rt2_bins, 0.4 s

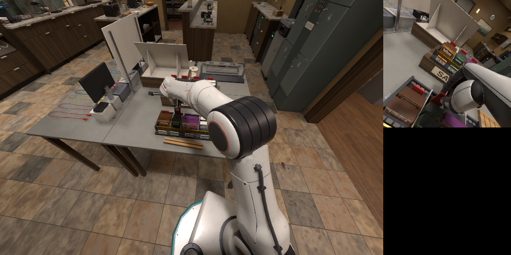R 563 547 132, 5 2 -100, 95 31 6, 0, tips 21 56 176, 33 78 178, 9 78 178, -14 60 80, -31 60 72. Base. Camera 11 190 712, 58 26 -77, 41 -91 0

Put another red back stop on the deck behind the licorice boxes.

0 126 127 122 127 130 126 255 128 128 128 128 128 128 128 128 128 128 128 128 128 128 128 128 128 128
